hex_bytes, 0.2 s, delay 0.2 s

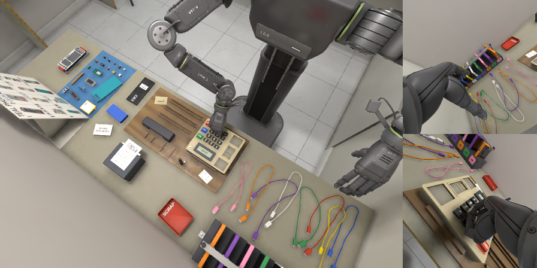R 55 869 348, 0 100 0, -33 0 -94, 0, tips 14 33 90, 17 41 90, 6 37 54, -8 36 48, -18 35 44. L 347 532 104, 0 100 0, 58 0 81, 81, tips 13 10 103, 18 -89 104, 3 -90 105, -11 -90 102, -24 -88 86. Base. Camera 1738, -3 93 36, 100 3 0

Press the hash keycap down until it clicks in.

7FD7F57F7800800800FFF80080080080080080080080080080080080080080080080080F7FB800800800000800800800800800800800800800800800800800800800800800800
